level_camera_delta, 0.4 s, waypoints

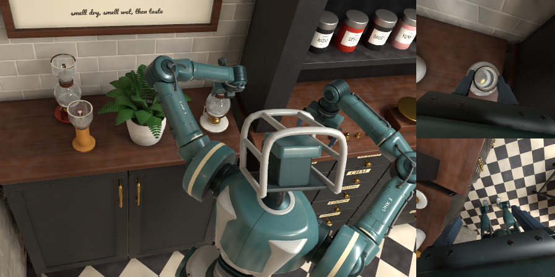R 500 1038 956, 0 100 0, 81 0 -59, 110. L 207 1140 1235, -13 86 50, 97 -1 26, 50. Base. Camera 1315, 10 75 65, 99 -14 0

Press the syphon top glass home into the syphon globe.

R500500500 L500504500500500500523 B500500500
